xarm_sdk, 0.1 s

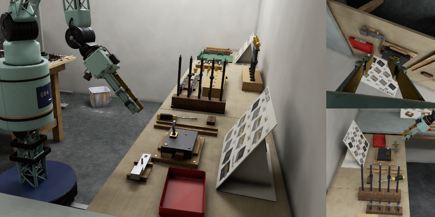R 749 -330 960, 71 -16 -69, -5 96 -28, 58. Base. Camera 1087 -1349 1362, -20 91 -35, 97 23 4
arm.set_servo_cartesian([748.7, -329.5, 960.5, -158.2, 41.9, -161.8])
arm.set_gripper_position(282)
base.move(0.0, 0.0, 0.0)

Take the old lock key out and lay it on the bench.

arm.set_servo_cartesian([767.8, -298.8, 942.4, -159.5, 53.3, -160.7])
